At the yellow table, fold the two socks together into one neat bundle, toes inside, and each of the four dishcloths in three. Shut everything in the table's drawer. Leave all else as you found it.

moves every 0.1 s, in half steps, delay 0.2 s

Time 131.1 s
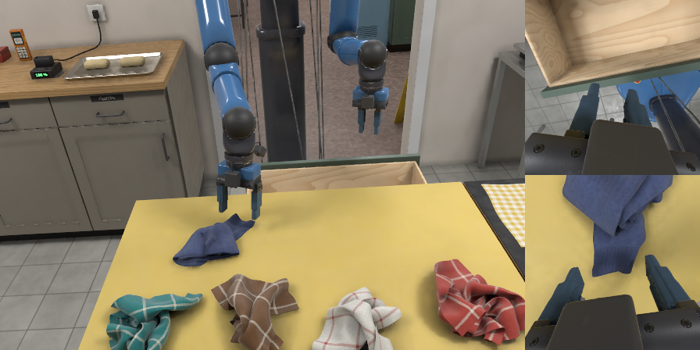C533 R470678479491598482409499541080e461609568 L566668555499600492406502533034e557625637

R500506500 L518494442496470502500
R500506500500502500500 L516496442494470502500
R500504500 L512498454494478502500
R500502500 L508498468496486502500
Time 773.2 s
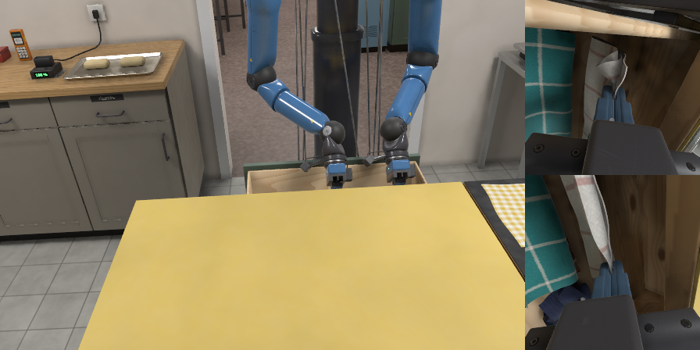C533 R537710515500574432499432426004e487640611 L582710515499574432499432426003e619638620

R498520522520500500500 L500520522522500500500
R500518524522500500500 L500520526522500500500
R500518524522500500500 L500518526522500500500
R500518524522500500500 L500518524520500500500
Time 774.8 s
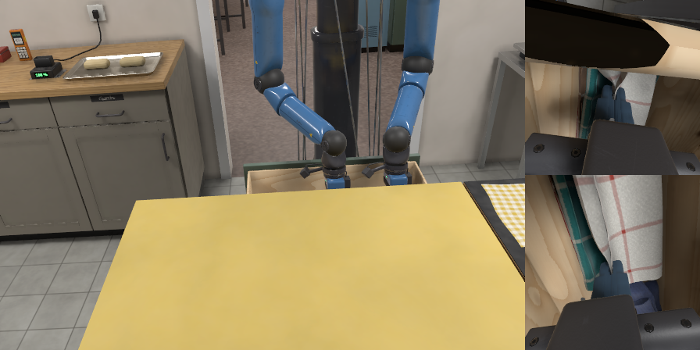C533 R537727534500598482499482402004e493641605 L582727534499599483499483401004e613640612

R500500502502500500500
L500500502
R500500500
hold
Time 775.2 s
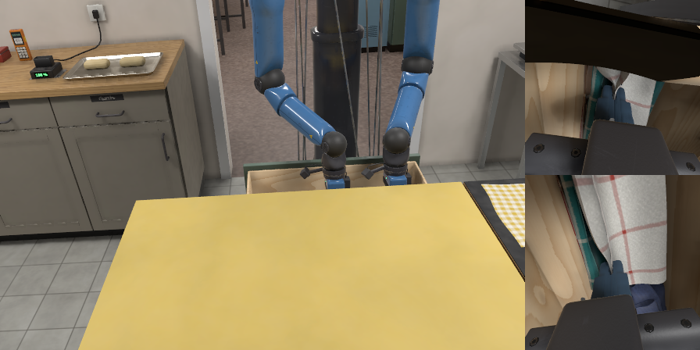C533 R537728535500599484499484401004e493641605 L582727535500599484499484401003e613640612

hold
R500500500500500500510 L500500500500500500510
hold
R500500504502500500500 L500500502502500500500
R500498504504500500516 L500498504504500500518
R500498506504500500500 L500498506504500500500
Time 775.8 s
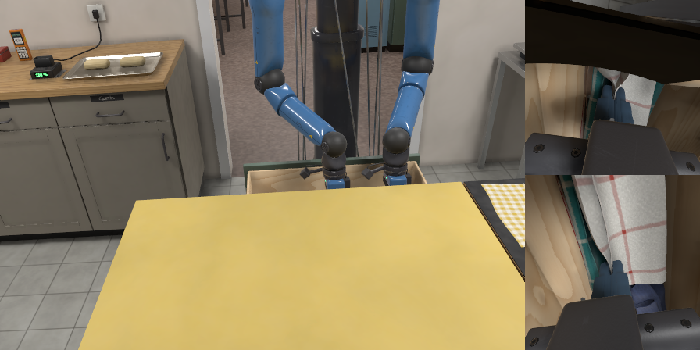C533 R537728535500599484499484401005e493641605 L582728535500599484499484401003e613640612

R500500506504500500508 L500500508504500500509
R500500508506500500500 L500500508506500500500
R500498510506500500509 L500498508506500500509
R500498510506500500500 L500498510506500500500
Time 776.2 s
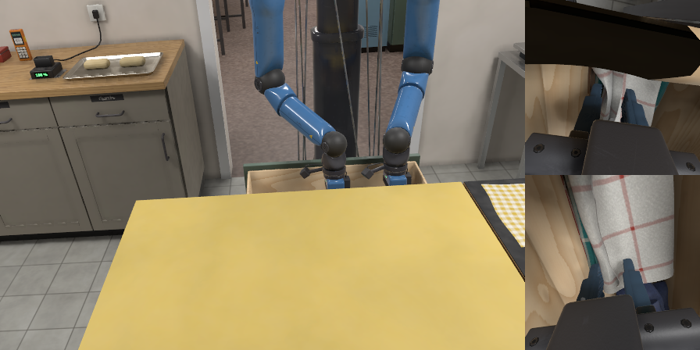C533 R537728536500599487499487401029e494641605 L582727536500599488499488401029e613640612

R500500512508500500505 L500500512508500500505
R500500512508500500500 L500500512510500500500
R500500514510500502500 L500498512510500500497
R500498516514500502500 L500498516512500500500
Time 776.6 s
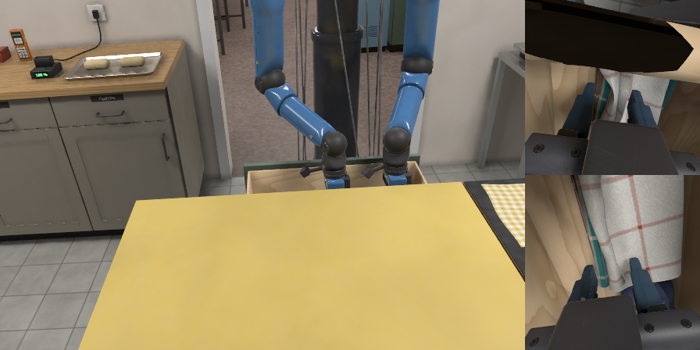C533 R537727539500600493499493400043e494641605 L582727539500600493499493400043e612640611

R500498518514500500497 L500498518514500500500
R500494512510500500500 L500494512510500500500
R500488504 L500488504
R500478496 L500478498
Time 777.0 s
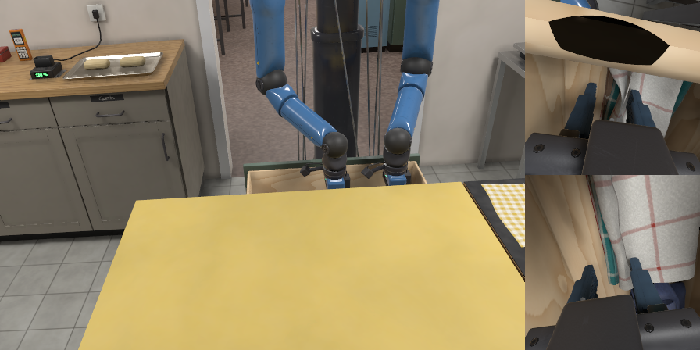C533 R537727542500600501499501400043e495641603 L582727542500600501499501400040e612641610

R500468494 L500468494
R500460492498500500500 L500462492
R500456490 L500456488498500500500
R500454486496500500500 L500452486496500500500
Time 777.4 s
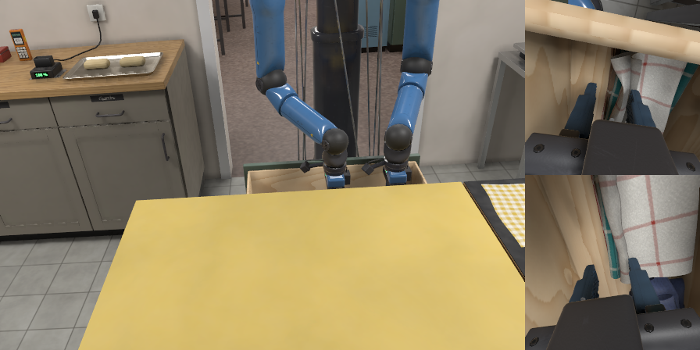C533 R537723542500600503499503400040e495641604 L582722542500600503499503400040e612640611

R500452482492500500500 L500452484494500500500
R500446480490500500500 L500448480490500498500
R500442478486500500500 L500442476486500498500
R500440476484500500500 L500440474484500500500
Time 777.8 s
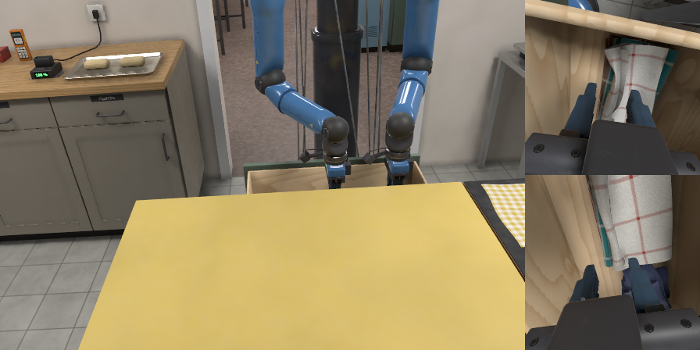C533 R537711538500600498499498400040e493641606 L582711538500600499499499400040e612640612

R500440476484500500500 L500440476484500500500
R500440476486500500500 L500440478486500500500
R500440480488500500500 L500440480488500500500
R500440482488500500500 L500442482488500500500
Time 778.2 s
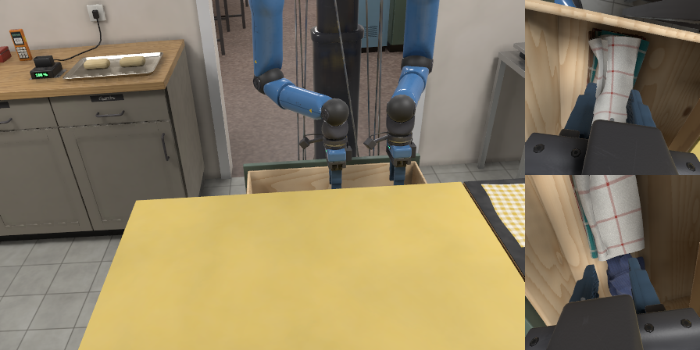C533 R537699534500599488499488401040e492641607 L582699533500599488499488401040e613640614

R500444484488500500500 L500444482488500500500
R500456488490500500500 L500454488490500500500
R500470492494500500500 L500468492494500500500
R500484496 L500486496
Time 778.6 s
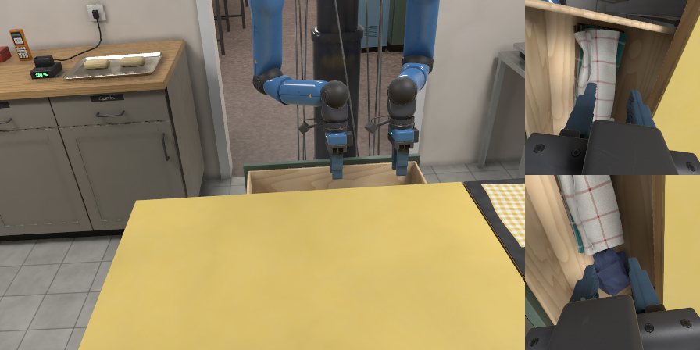C533 R537686529500598478499478402040e492641607 L582686529500598479499479402040e614640614

L500496498
hold
hold
L500516500500500500495
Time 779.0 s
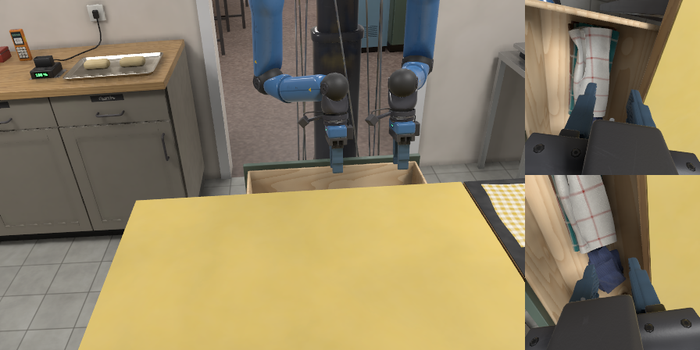C533 R537682528500597476499476403040e492641607 L582681528500597476499476403040e613640614

L500536500502500500486
L502552500504500500500
L502562500506500500477
L502564500506500500500
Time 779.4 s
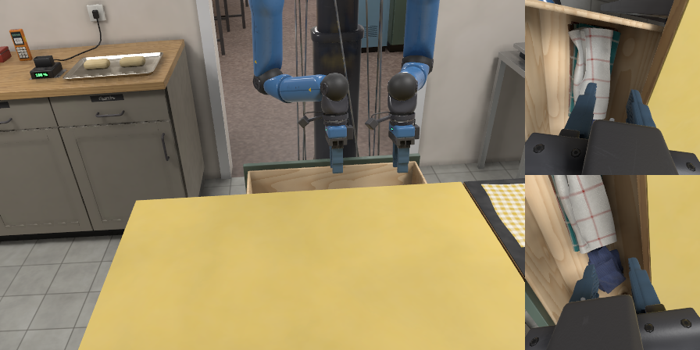C533 R537682528500597476499476403040e492641607 L582687528500597477499477403040e613640614

L502560500504500500469
L502556500504500500500
L502554500504500500462
L502550500504500500500
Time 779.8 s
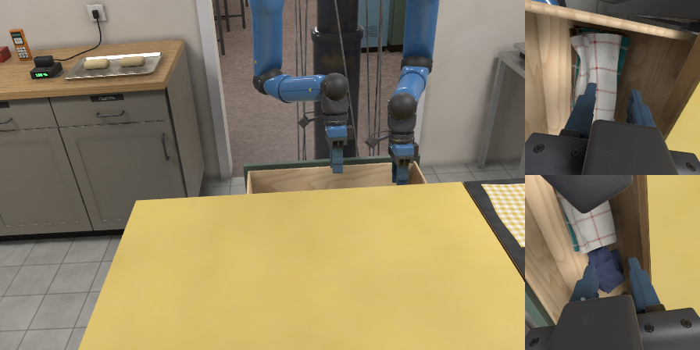C533 R537682528500597476499476403040e492641607 L583701528500598482499482402031e612640612

L500548500504500500500
L500546500
L500544502502500500500
L500544502504500500500
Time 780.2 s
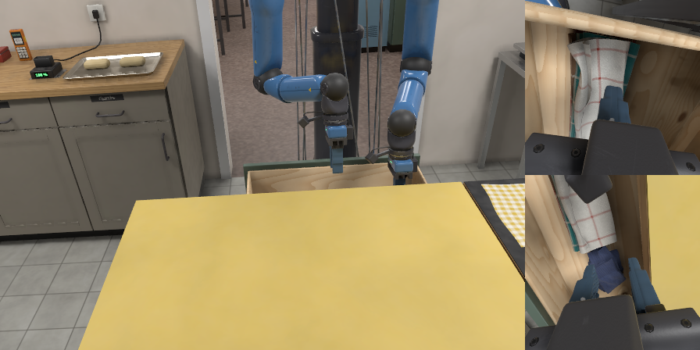C533 R537682528500597476499476403040e492641607 L583711528500599485499485401000e611641610

L500542502
L500540500502500500500
L500536500
L500530502502500500500
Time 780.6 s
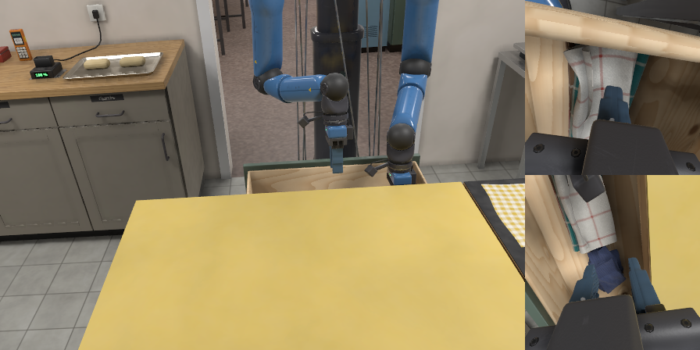C533 R537682528500597476499476403040e492641607 L583721528500599487499487401000e610641608

L500524502504500500500
L500516502
L500508504502500500500
L500502510504500500500
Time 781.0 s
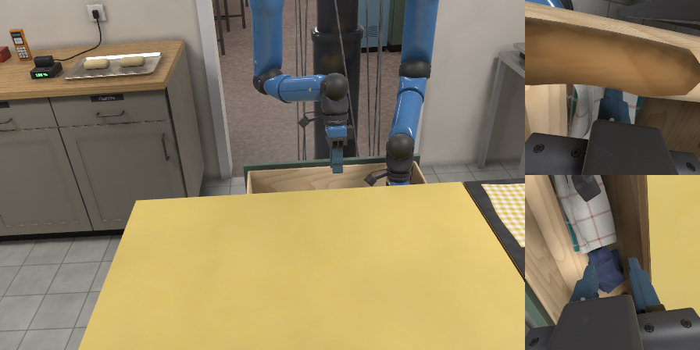C533 R537682528500597476499476403040e492641607 L583729528500599489499489401000e609641604

L500500512504500500500
L500500518504500500500
L500500522504500500500
L500500522504500500500
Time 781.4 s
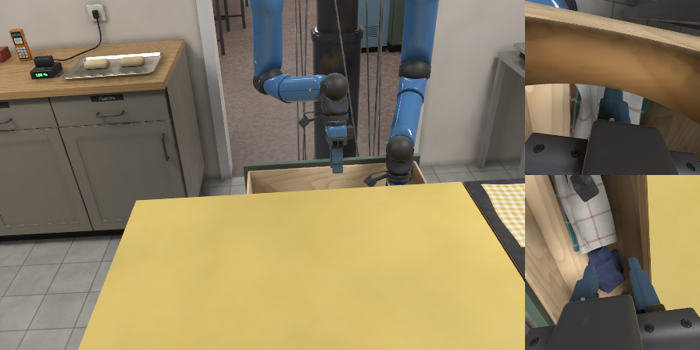C533 R537682528500597476499476403040e492641607 L583730530500600492499492400000e609641605

L500500520504500500500
L500502518504500502500
L500502516504500502500
L500504514504500500500
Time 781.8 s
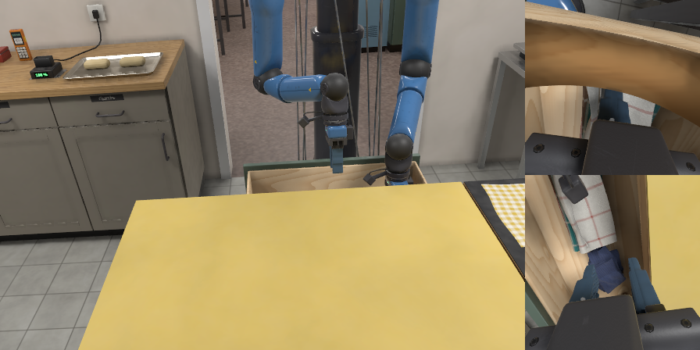C533 R537682528500597476499476403040e492641607 L583730535500600494499494400000e610641607

L500506514
L500508514504500500500
L500508510
L500508506502500500500
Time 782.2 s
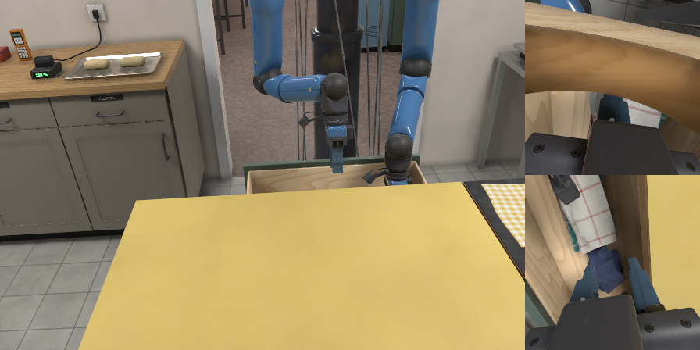C533 R537682528500597476499476403040e492641607 L583731538500600497499497400000e611641608

L500510506504500500500
L500508502
L500506500
hold
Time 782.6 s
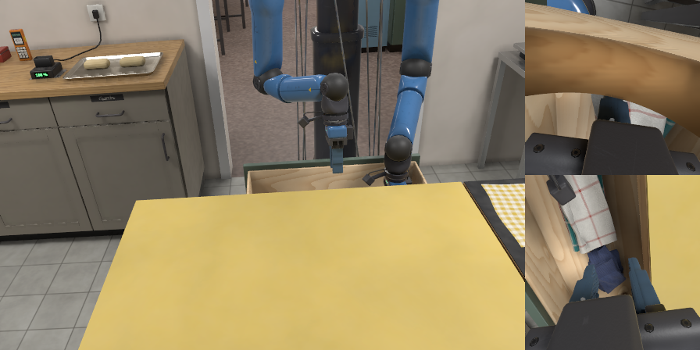C533 R537682528500597476499476403040e492641607 L583733540500600500499500400000e610641607

hold
hold
hold
L500496502
L500488500
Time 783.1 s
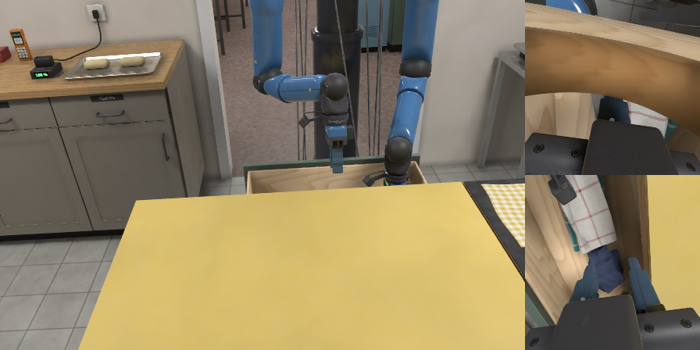C533 R537682528500597476499476403040e492641607 L583734540500600500499500400000e610641607

L500480500
L500472500
L500466500
L500462498500500500510
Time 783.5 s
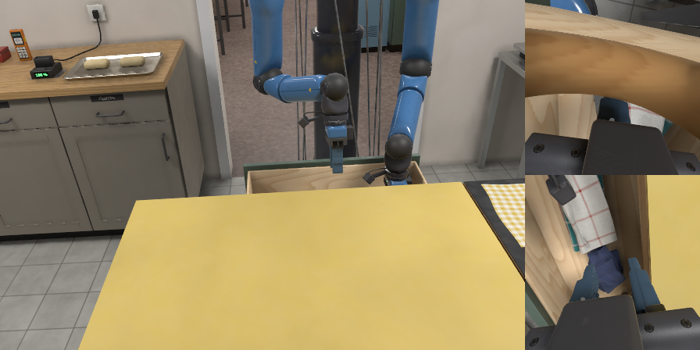C533 R537682528500597476499476403040e492641607 L583730540500600500499500400000e611641608

L500460498500500500506
L500458498500500500511
L500452494498500500500
L500446488494500500517
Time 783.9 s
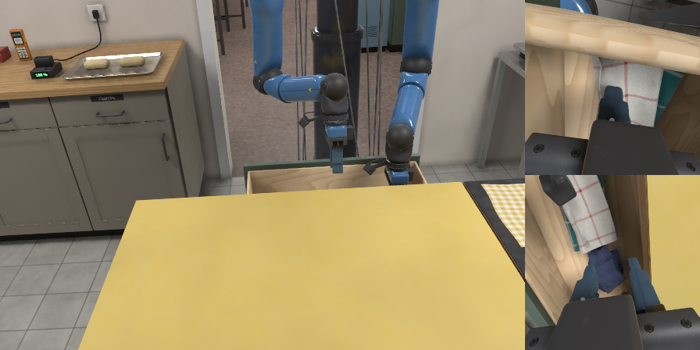C533 R537682528500597476499476403040e492641607 L583722540500600500499500400000e612640611

L500442484492500498500
L500438480490500498515
L500436478488500500500
L500436478488500500507
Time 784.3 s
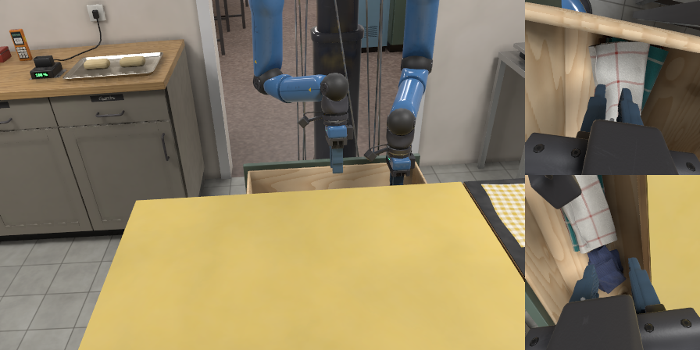C533 R537682528500597476499476403040e492641607 L583707536500600494499494400027e613640613

L500438478488500500500
L502438478486500500507
L506438476484500500500
L508440476484500500506
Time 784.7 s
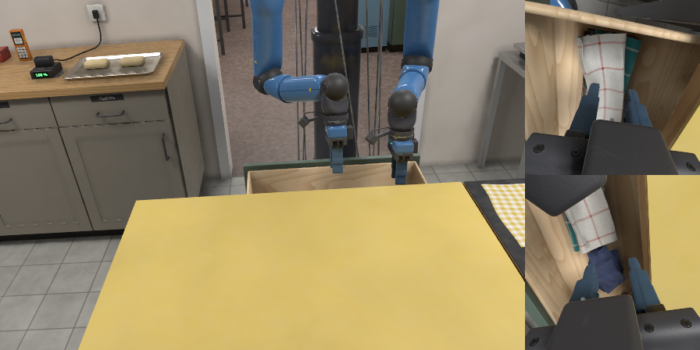C533 R537682528500597476499476403040e492641607 L583695532500599485499485401040e613640614

L510440474484500500500
L512440474482500500503
L510452480484500500500
L508468486490500500500
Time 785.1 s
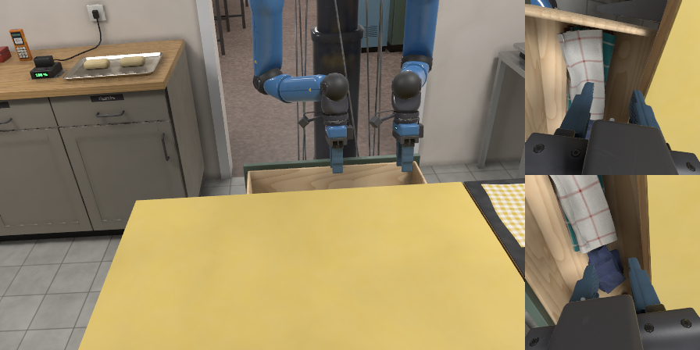C533 R537682528500597476499476403040e492641607 L585681526499596473499473404050e613639616

L504484492494500498500
hold
hold
L500500500
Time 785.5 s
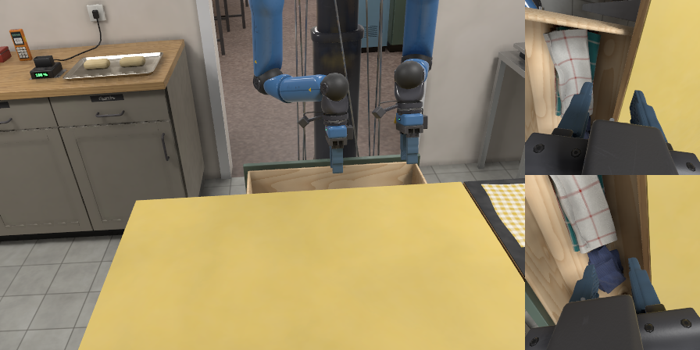C533 R537682528500597476499476403040e492641607 L586675524500594466499466406050e613639616

R502502500500500500495 L502498498500500500503
R508514502 L508492494498500500500
R514530502502500500486 L514486488494500500507
R522544502506500500500 L520478480490500502500
R528554502506500500482 L526472476490500500505
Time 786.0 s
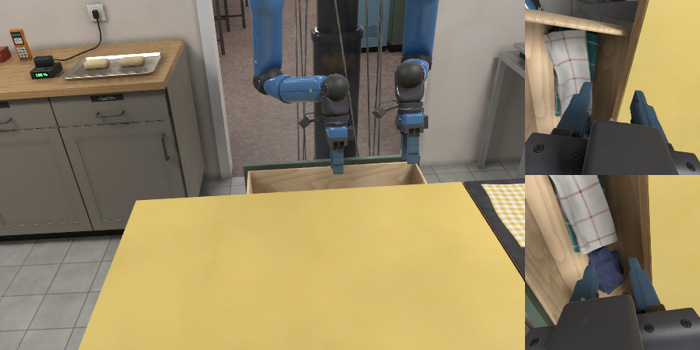C533 R538683529500597476499476403040e492641607 L587675523500594465499465406053e613639616

R530558502504500500500 L526472476490500500500
R526556504506500500492 L524472474488500500504
R524552502506500500500 L522472476490500500500
R522550502504500500492 L520472478490500500505
